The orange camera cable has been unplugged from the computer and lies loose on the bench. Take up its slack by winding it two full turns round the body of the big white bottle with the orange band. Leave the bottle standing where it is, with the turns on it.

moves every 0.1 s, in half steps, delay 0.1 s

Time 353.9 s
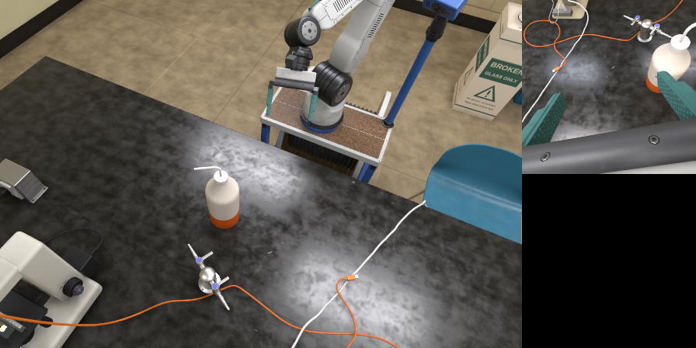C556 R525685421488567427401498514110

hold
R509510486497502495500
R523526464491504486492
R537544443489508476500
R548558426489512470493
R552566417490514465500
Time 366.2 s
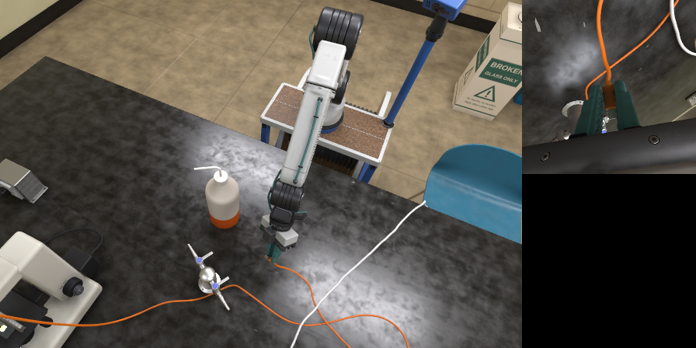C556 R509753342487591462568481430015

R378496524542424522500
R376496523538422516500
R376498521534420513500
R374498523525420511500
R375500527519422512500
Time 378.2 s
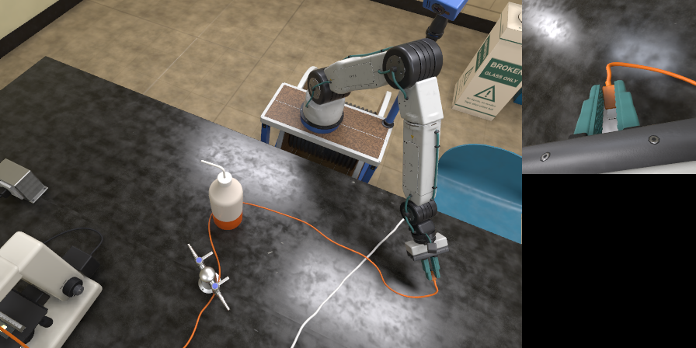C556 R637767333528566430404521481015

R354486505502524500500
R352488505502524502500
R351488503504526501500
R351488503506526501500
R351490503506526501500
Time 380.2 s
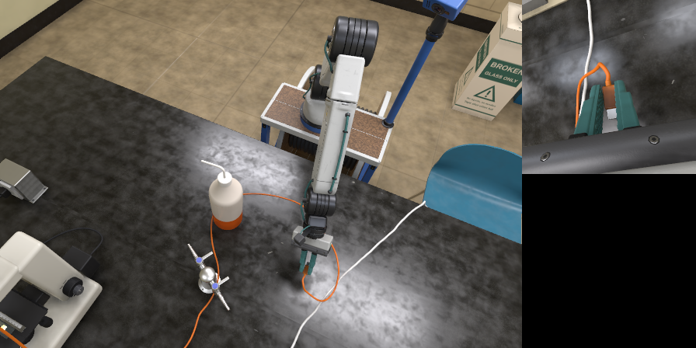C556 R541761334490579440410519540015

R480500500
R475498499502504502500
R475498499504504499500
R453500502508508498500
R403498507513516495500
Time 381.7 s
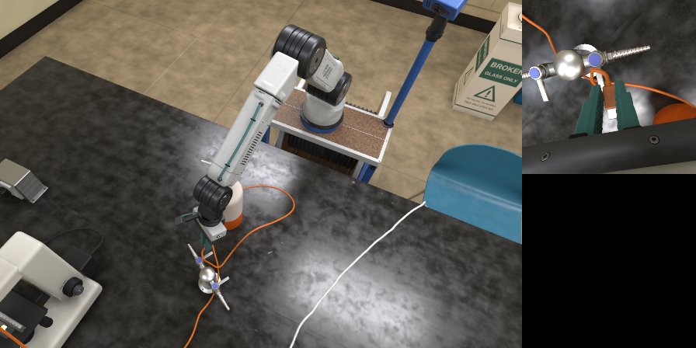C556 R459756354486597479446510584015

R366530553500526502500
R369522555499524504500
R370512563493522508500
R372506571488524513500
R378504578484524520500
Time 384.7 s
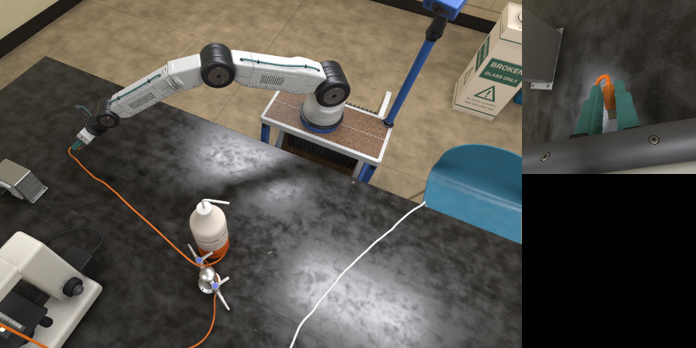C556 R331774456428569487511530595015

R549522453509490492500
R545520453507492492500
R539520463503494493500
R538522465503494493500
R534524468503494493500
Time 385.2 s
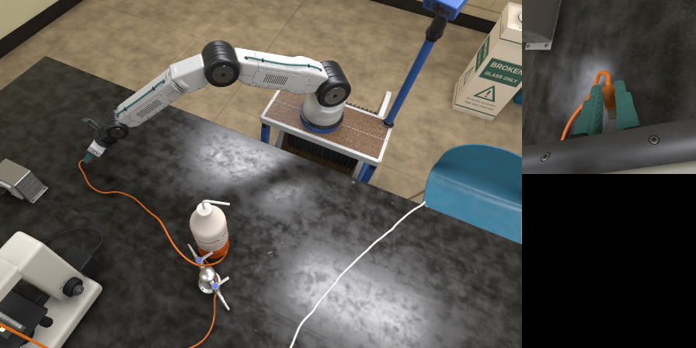C556 R343780445434574485506525597015

R531522471501496494500
R526518478501496494520
R515510486
hold
hold
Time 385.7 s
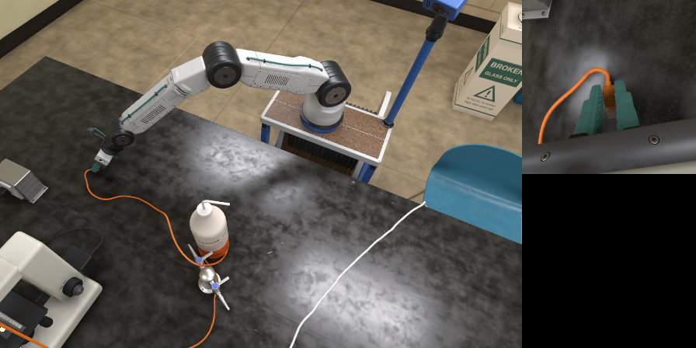C556 R349784440437576484504524597015

R500500500
hold
hold
hold
hold
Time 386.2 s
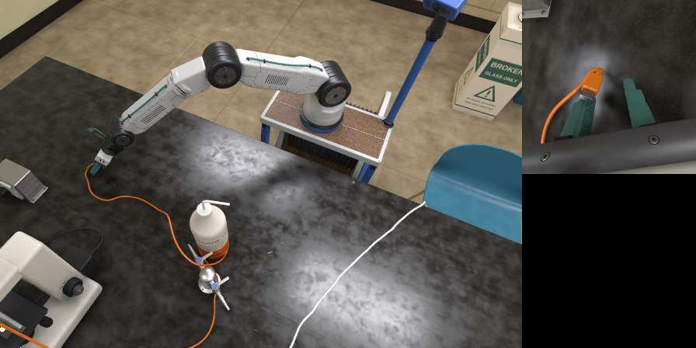C556 R349784440437576484504524597035

hold
R524482507499500504500
R550460516498500509500
R563436515495498513500
R563424507494496518503
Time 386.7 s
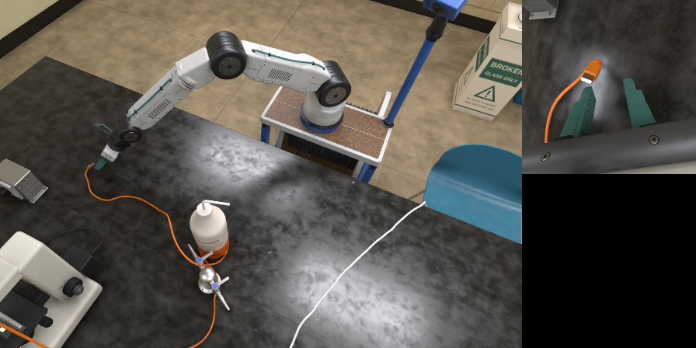C556 R358776442433572482502526597035

R558404496493494526500
R552396483492492528500
R554394474494486530500
R558398467497480533505
R564406455497470533500
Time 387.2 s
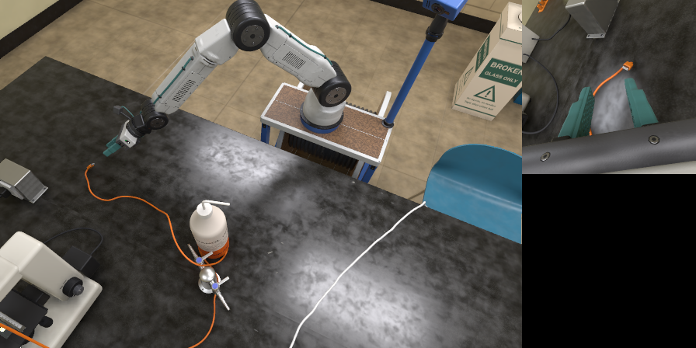C556 R374748437418549470483530594043

R572416444499460533507
R580426434501450533500
R584436425502440530507
R587444420502434526500
R591450419503428524506
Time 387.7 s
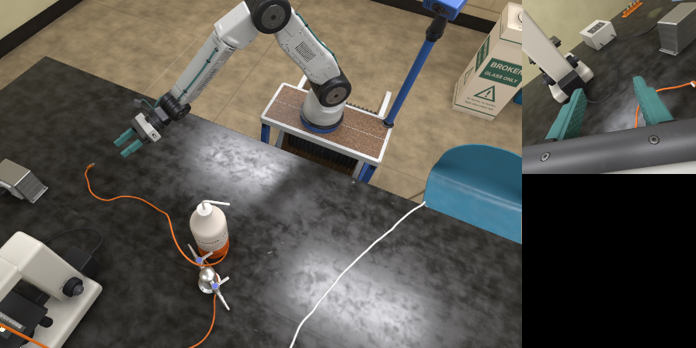C556 R396727418432526431433517572057

R594454422504424520500
R594456424504424518506
R593458429508424517500
R590462435512422516506
R587468440515424513500
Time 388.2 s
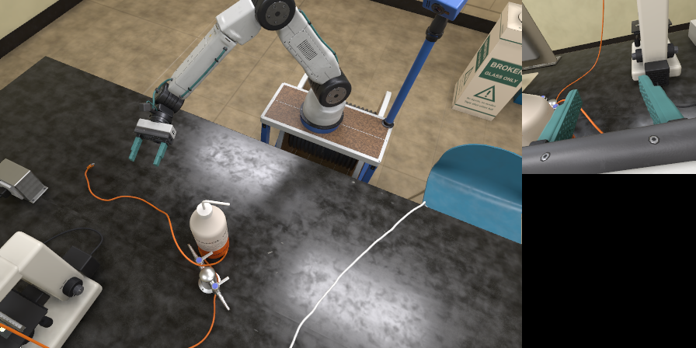C556 R423715398490525404400500510075

R585476441521426512500
R581486441523430513500
R578496444525436511500
R574508443524444509500
R570518444524450507503
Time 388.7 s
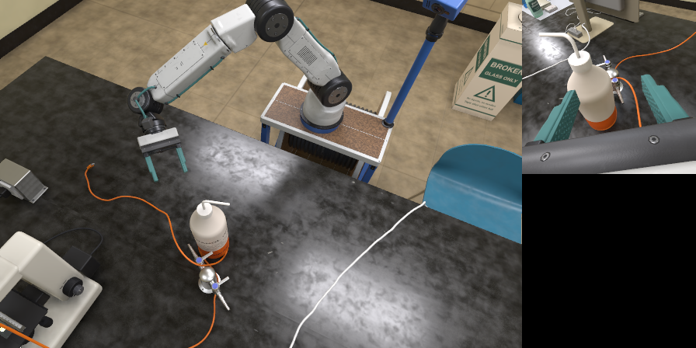C556 R446712383544546423414495449075

R558518455520460506500
R540514469515472505500
R521506483509484502500
R507502492502494500503
hold
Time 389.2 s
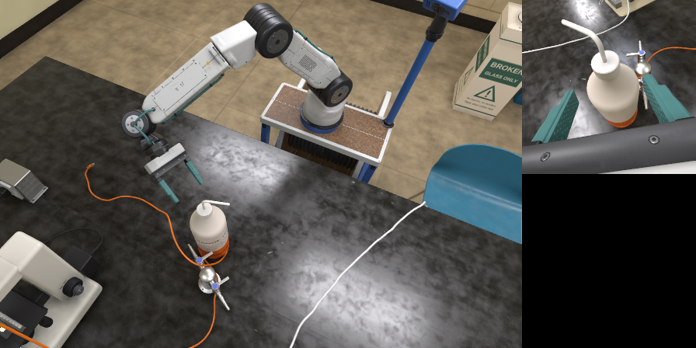C556 R456716375558556441429500430078

hold
hold
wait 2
R515512484500500500495
R532524469
R540530459500502500494
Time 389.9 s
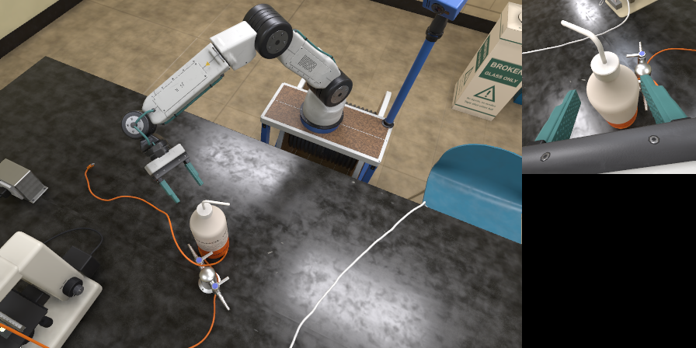C556 R458717373558556441429500430073

R541530461
R537528463500500500497
R530522469
R517514484
hold
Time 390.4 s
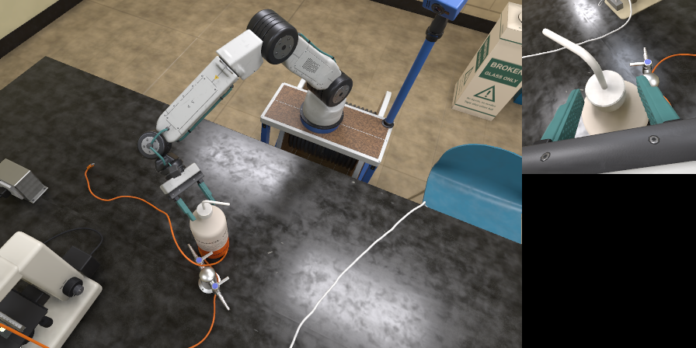C556 R468725363558556441429500430064

hold
R500498500500500500494
hold
R500500500500500500494
hold
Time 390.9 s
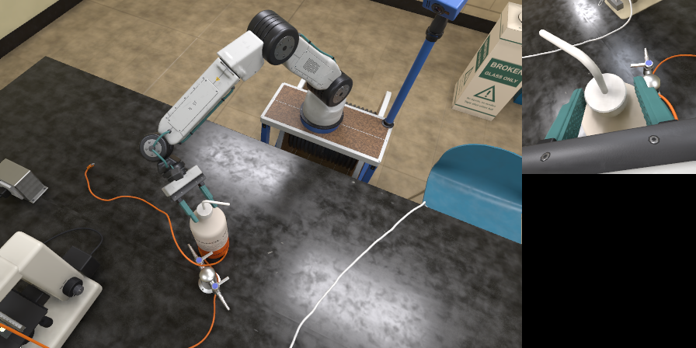C556 R468725363558556441429500430052

R500500500500500500494
hold
R500500500500500500494
hold
R500500500500500500494
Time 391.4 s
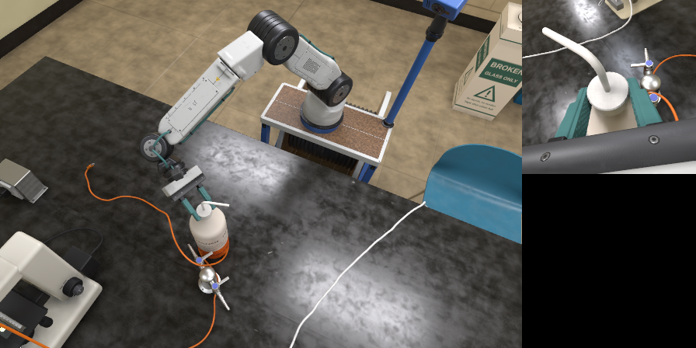C556 R468725363558556441429500430044

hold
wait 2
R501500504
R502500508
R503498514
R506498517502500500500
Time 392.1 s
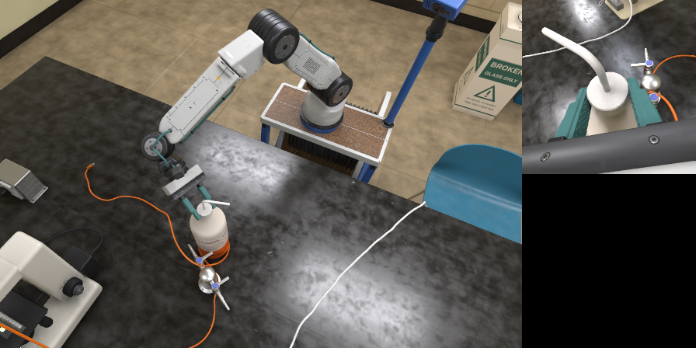C556 R468725364558556440428499430044

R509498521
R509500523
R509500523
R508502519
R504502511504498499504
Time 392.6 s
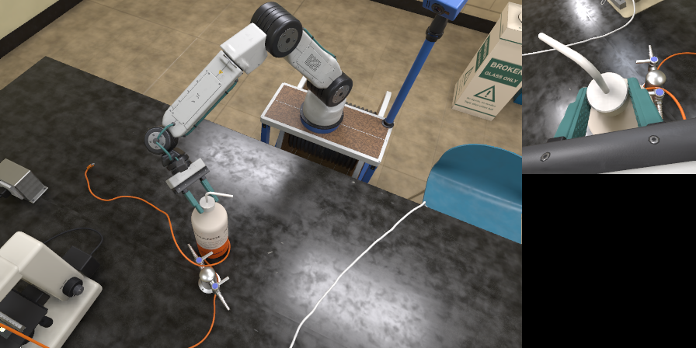C556 R470724370558556440428499430047

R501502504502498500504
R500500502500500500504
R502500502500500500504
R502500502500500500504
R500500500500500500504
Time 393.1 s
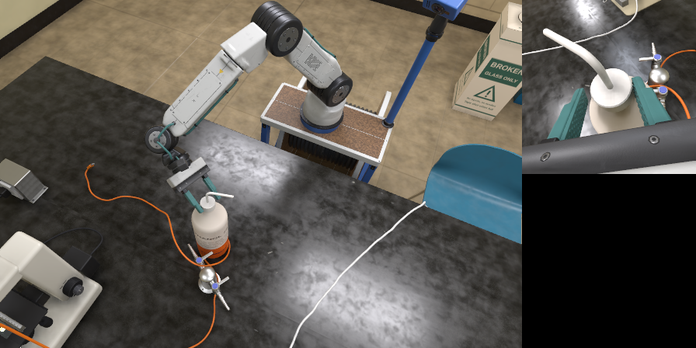C556 R470725370558556441429500430056

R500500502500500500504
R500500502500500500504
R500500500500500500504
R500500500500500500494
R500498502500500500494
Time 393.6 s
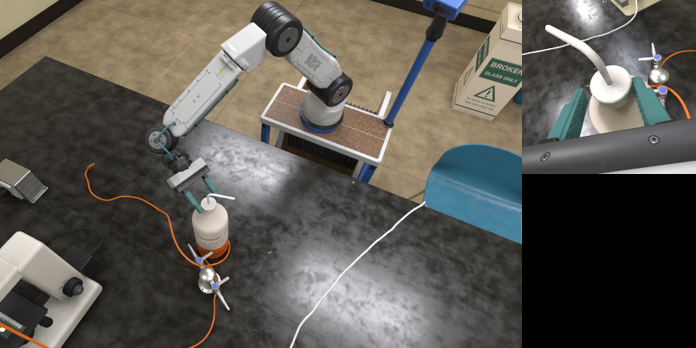C556 R470725370558556441429499430055

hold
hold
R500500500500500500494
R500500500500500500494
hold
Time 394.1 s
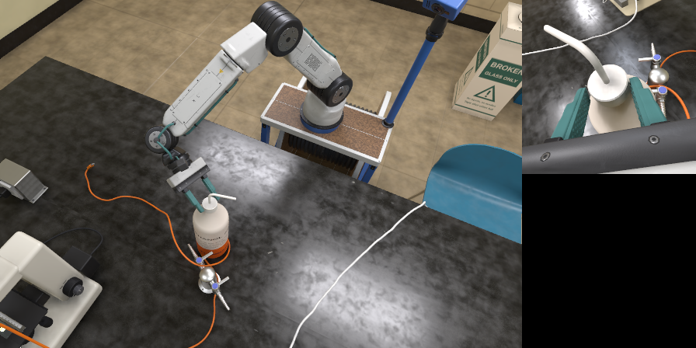C556 R470725370558556440429499430043

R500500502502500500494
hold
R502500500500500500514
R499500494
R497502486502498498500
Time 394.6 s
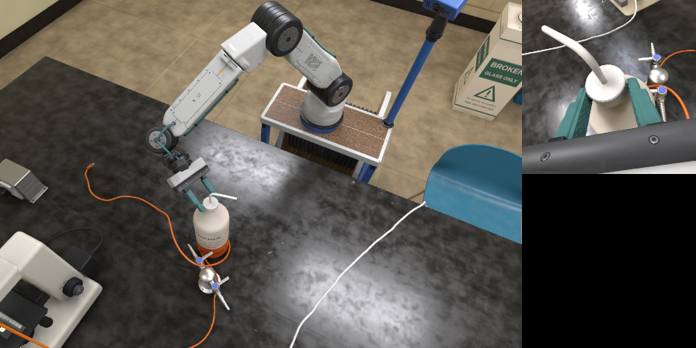C556 R470725369557556440428499430044

R498504482
R498504480500500500500
R500504480
R500506482
R501506485
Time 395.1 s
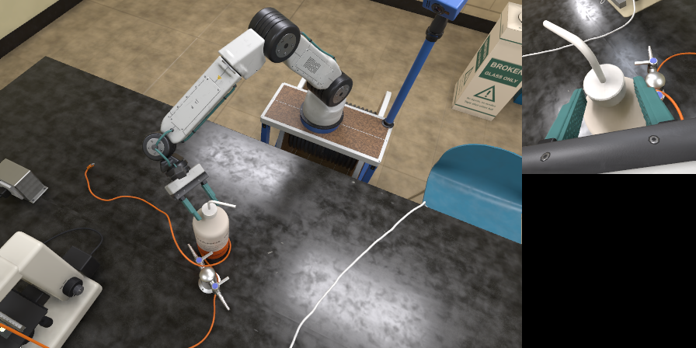C556 R470726364558556441429500430058

R500504492
hold
hold
hold
hold
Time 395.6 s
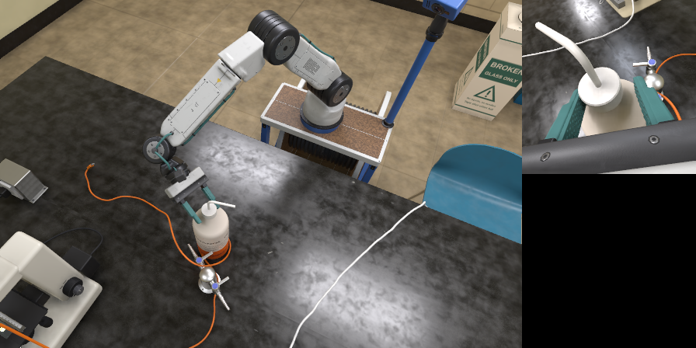C556 R470727363558556441429500430058

hold
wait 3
R510498498
R520498498500500500460
R514498499500500500460
R504498501500500500460
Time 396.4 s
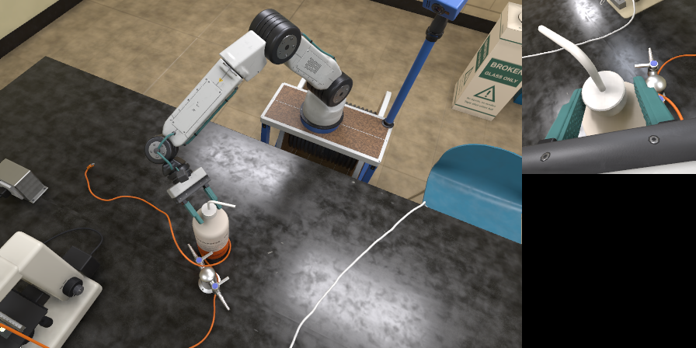C556 R472726363558556441429500430058

hold
R500500500500500500460
R500500500500500500490
R502500500500500500490
R502500500500500500490
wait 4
R500498500
R500496502498500500500
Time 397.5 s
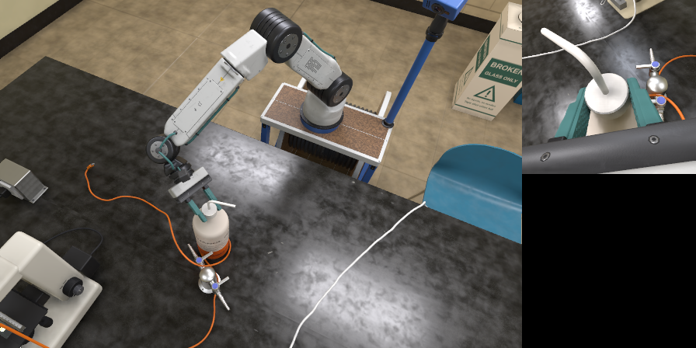C556 R472726363558556441429500430044

R503496505
R504494509
R504496518
R505496523
R505496525
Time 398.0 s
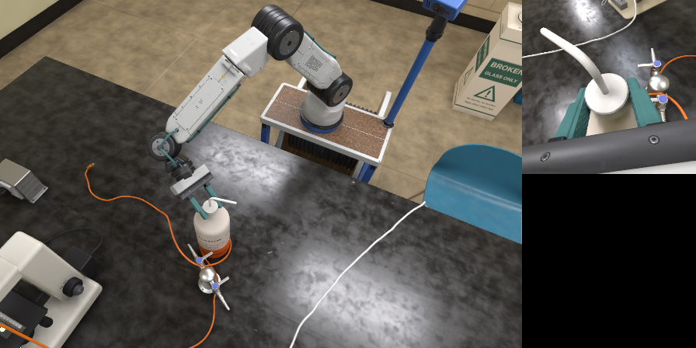C556 R473726366558556440429498430044

R505496525
R504496518
hold
hold
hold
R501498504507500494500
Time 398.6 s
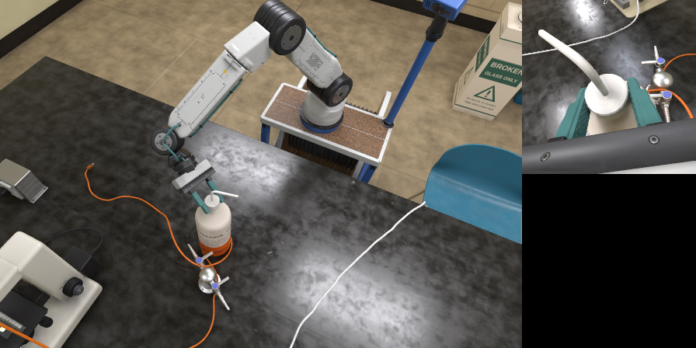C556 R474726369557555440429498430044

R501496506509498494500
R504494507
R502494508
R503494512
R503492516
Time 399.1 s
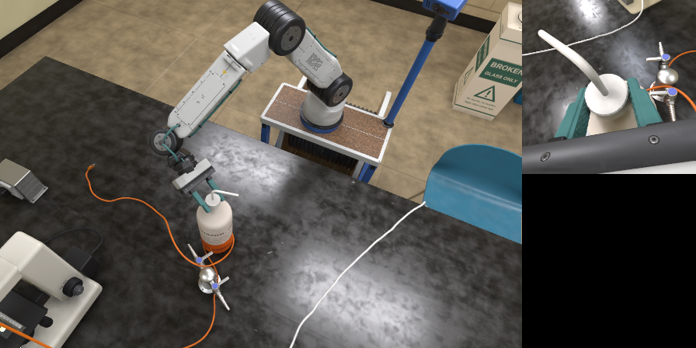C556 R474726371559556442429501429044

R505494522
R502494520
R501494512
hold
R499490504
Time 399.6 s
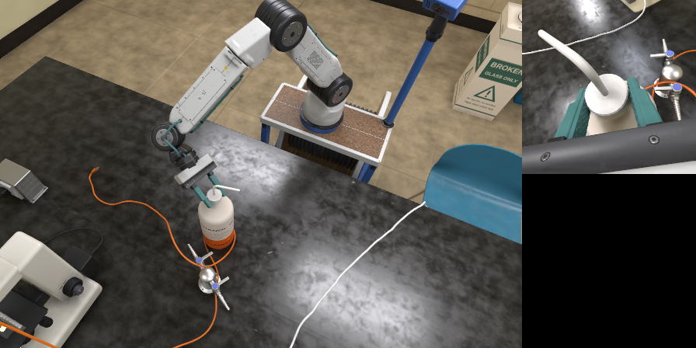C556 R475726374559556442429502429044

hold
hold
hold
hold
R501492506
R503492512
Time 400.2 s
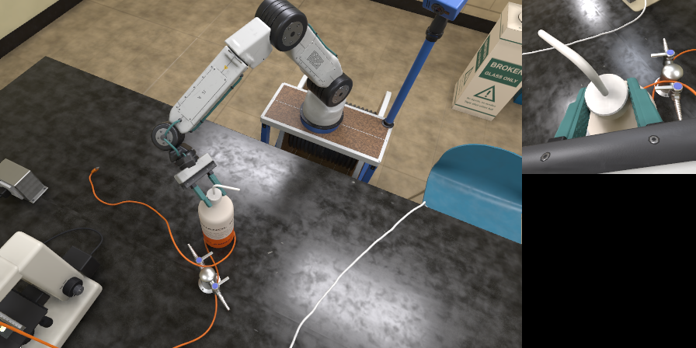C556 R475725375559557443429502429044

R504492520
R506494527
R507494533
R508494535
R508494537
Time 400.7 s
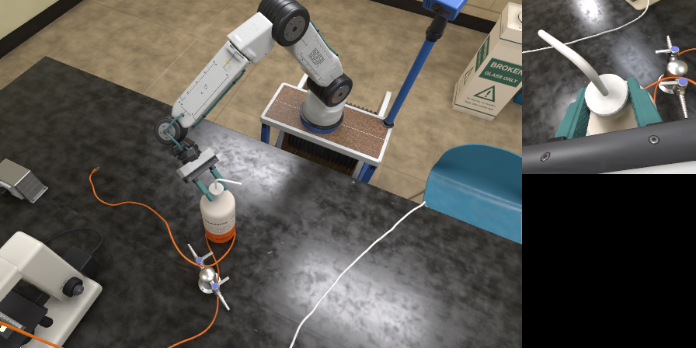C556 R477725381559556442429501429044

R508494537
R508494535
R509494533
R507494531
R505494525
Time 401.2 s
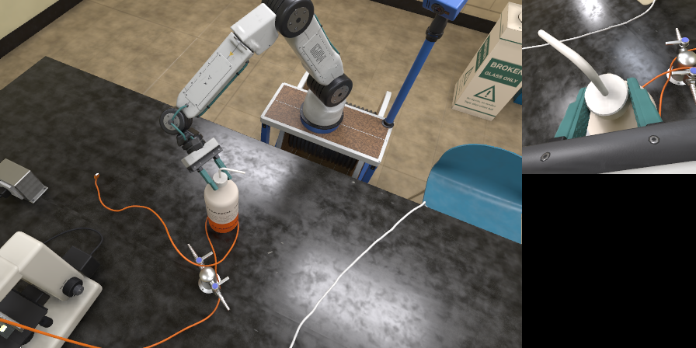C556 R479725390559556442429502429044

R504494520
R503494512
R499496504
R499496496
R499498494
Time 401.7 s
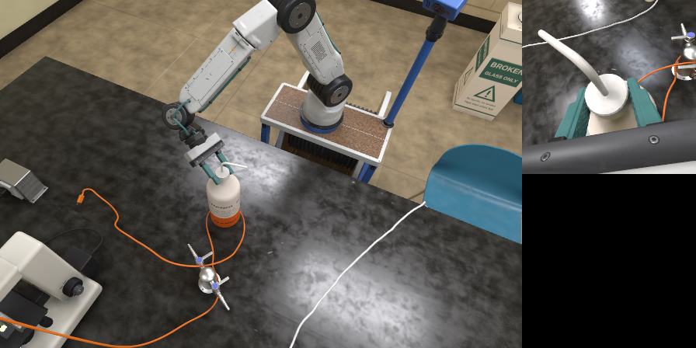C556 R480725394559557443429502429044

R497498497
R498498500
R500498502
R500498502
hold
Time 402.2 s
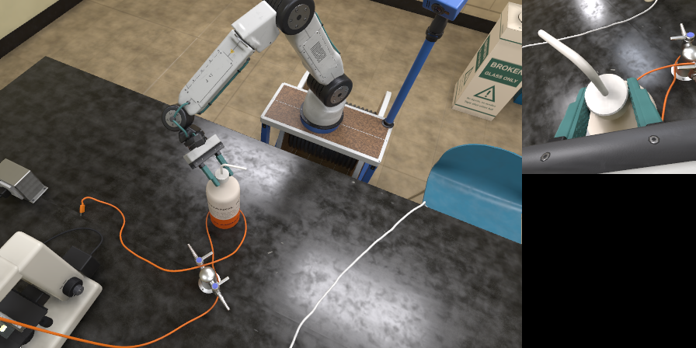C556 R480726393559557443429502429044

hold
hold
hold
R500500498
R497500497
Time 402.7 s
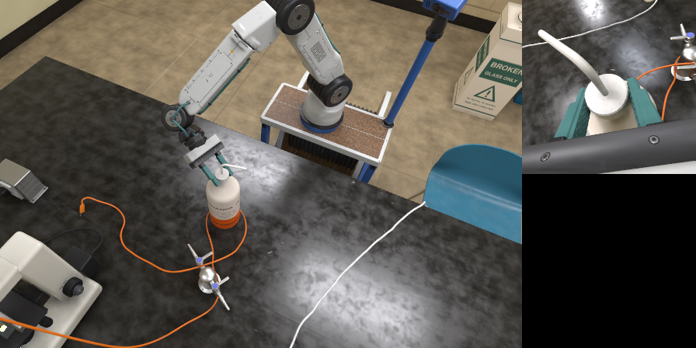C556 R480726393559556443429502429044

R497500495
R498506492498500500531
hold
R500504498
hold
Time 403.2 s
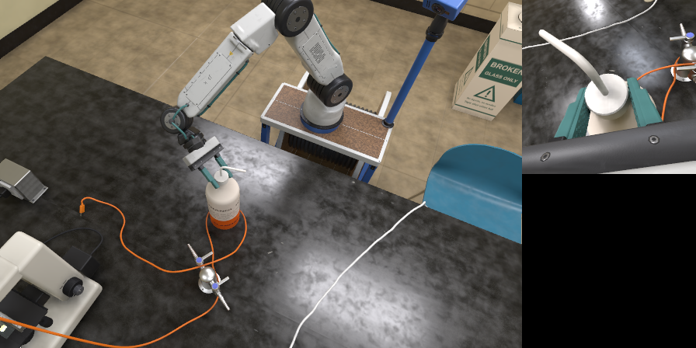C556 R479726391560556443429503429061

hold
hold
hold
hold
hold
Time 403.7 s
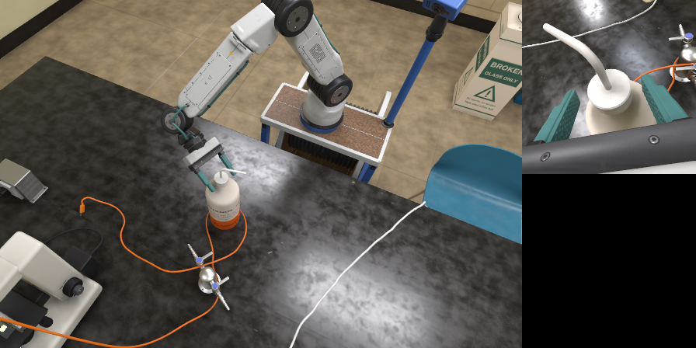C556 R479727391559556442429502429075

R479482517499506504500
R457464536496514509500
R436458545497522513500
R419468542499530515495
R398488530503544516500
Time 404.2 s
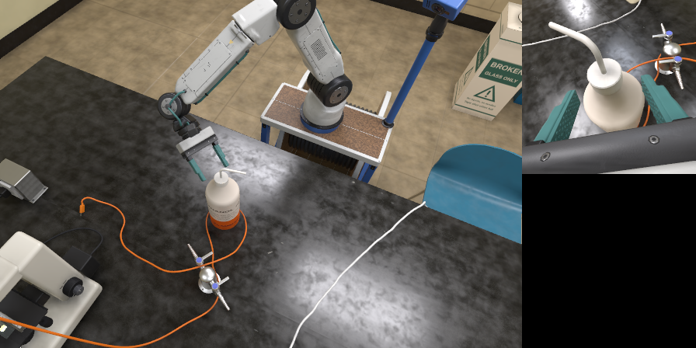C556 R468720399547559434421495439075

R381514516507554513490
R375530507506558511500
R373536501506562511493
R373538501508562509500
R374540503508560509495
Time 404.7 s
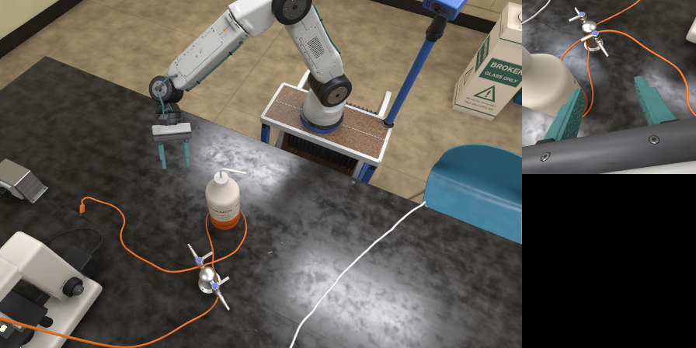C556 R435725402502566425402488487060

R376546502508558510500
R380548501509558512493
R382556501510558516500
R386560502512558518494
R391566499512556520500
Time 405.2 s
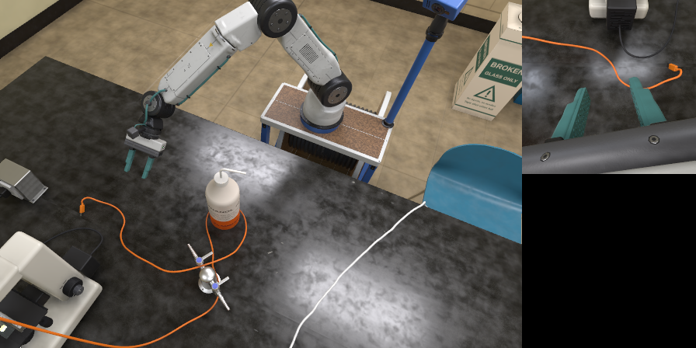C556 R401739403457569442411476538042

R397566498513554524493
R418558499508548519500
R438540499501540514500
R446532495497536513500
R448536495490542510500
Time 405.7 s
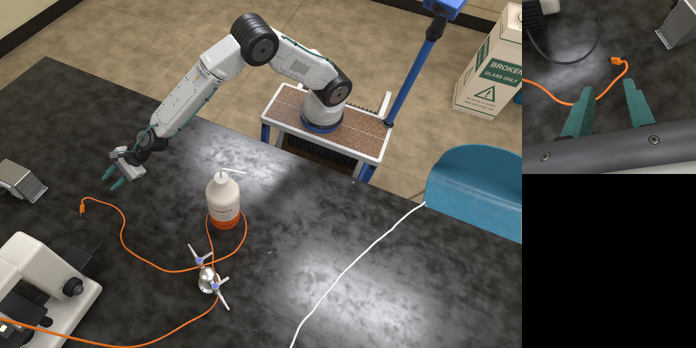C556 R377753403427563473440460570035

R449542499478556505500
R453544502467564497500
R461540500458564493500
R471532500457558491500
R480526500465546491500
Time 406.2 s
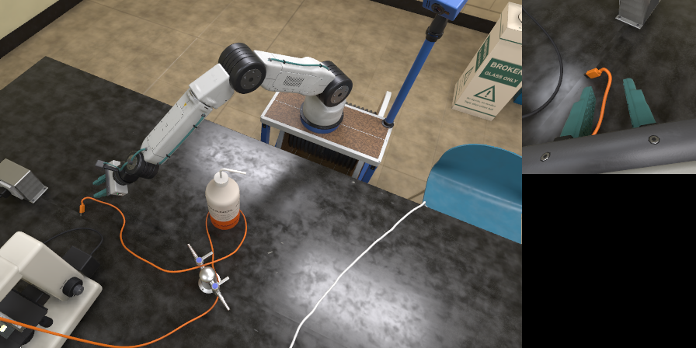C556 R365764403420561499488486598035

R485516499478530494500
R494506499489512498500
hold
R500498500500500500500
hold
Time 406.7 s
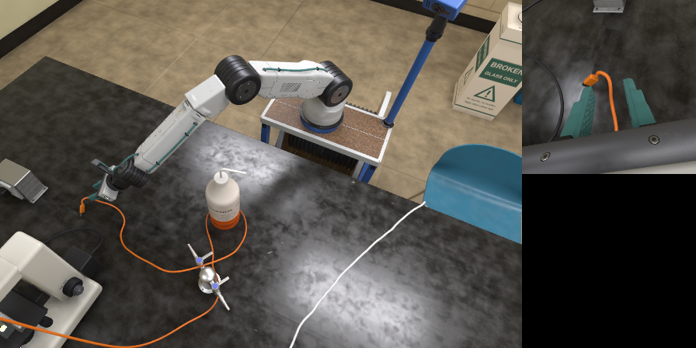C556 R362767403423564504506500600035

R500500500
R496506501
R492522500500502500500
R488534501500504500500
R485538499502504500500
